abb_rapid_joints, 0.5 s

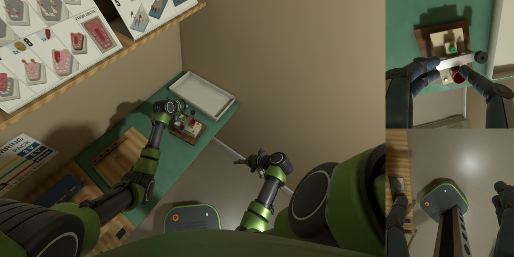R joints 40 -20 112 40 -93 83, 325 -332 107, 6 -4 -100, -54 -84 0, 126, tips 0 -75 146, 12 74 147, -12 74 147. L joints -16 17 83 27 -54 135, 651 11 196, 25 -7 -97, 60 -77 21, 28, tips 0 23 145, 12 -23 146, -12 -22 147. Torso joints 821. Base. Camera 100 -7 970, 50 -5 -86, -9 -100 0
T_ROB_R: MoveAbsJ [40.1,-19.8,111.7,40.2,-93.2,82.9], vmax, fine, tool0;
T_ROB_R: g_MoveTo 126.1;
T_ROB_R: Set_thumb [0.0,-74.9,145.6];
T_ROB_R: Set_index [11.5,73.6,146.7];
T_ROB_R: Set_middle [-11.5,73.6,146.7];
T_ROB_L: MoveAbsJ [-16.5,17.2,82.6,27.0,-53.5,135.0], vmax, fine, tool0;
T_ROB_L: g_MoveTo 28.0;
T_ROB_L: Set_thumb [0.0,22.7,145.3];
T_ROB_L: Set_index [11.5,-22.6,146.1];
T_ROB_L: Set_middle [-11.5,-22.1,146.5];
Set_torso [820.8];
Set_base [0.0,0.0,0.0];

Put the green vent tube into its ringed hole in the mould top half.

T_ROB_R: MoveAbsJ [39.8,-19.6,111.5,40.1,-93.1,83.0], vmax, fine, tool0;
T_ROB_L: MoveAbsJ [-15.8,5.8,98.7,31.4,-47.2,129.7], vmax, fine, tool0;
T_ROB_L: g_MoveTo 28.5;
T_ROB_L: Set_thumb [0.0,22.7,145.0];
T_ROB_L: Set_index [11.5,-22.9,146.2];
T_ROB_L: Set_middle [-11.5,-22.5,146.6];
